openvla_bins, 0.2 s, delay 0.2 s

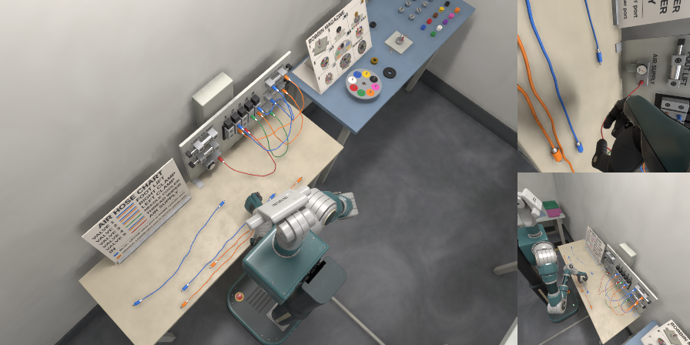R 11 130 1708, 45 -16 88, -83 -44 34, 9, tips 17 30 106, 18 64 108, 6 44 74, -10 40 66, -22 39 59. Base. Camera 1702, 4 -39 -92

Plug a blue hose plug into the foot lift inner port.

135 136 135 129 120 143 22 128 128 128 128 128 128 128 128 128 128 128 128 128 128 128 128 128 128
